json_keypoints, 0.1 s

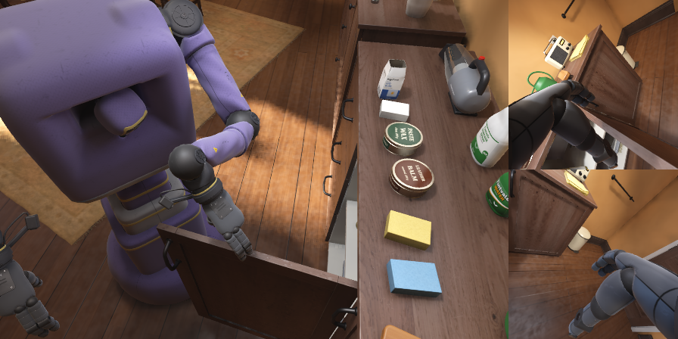R 490 -285 467, -1 -1 -100, 100 0 -1, 83, tips 17 -11 104, 26 92 107, 7 92 107. L 565 92 460, -1 14 -99, -99 -15 -2, 83, tips 17 11 104, 26 -92 107, 7 -92 107. Camera 890 -48 1111, -54 35 -77, 55 83 -1
{"right": {"points": [490.8, -284.3, 587.3, 438.9, -285.0, 467.6, 541.5, -285.0, 467.1], "thumb": [16.7, -10.9, 104.2], "index": [26.3, 91.8, 106.6], "middle": [7.2, 91.8, 106.6]}, "left": {"points": [565.8, 74.1, 579.0, 514.3, 84.0, 459.5, 615.8, 99.1, 461.0], "thumb": [16.7, 11.0, 104.2], "index": [26.3, -92.2, 106.9], "middle": [7.2, -92.2, 106.9]}}

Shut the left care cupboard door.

{"right": {"points": [490.8, -284.5, 587.4, 439.0, -285.1, 467.7, 541.6, -285.2, 467.2]}, "left": {"points": [576.1, 29.3, 566.9, 524.1, 40.9, 447.9, 625.7, 51.6, 448.4], "thumb": [16.7, 10.9, 104.9], "index": [26.3, -92.4, 106.8], "middle": [7.2, -92.4, 106.8]}}
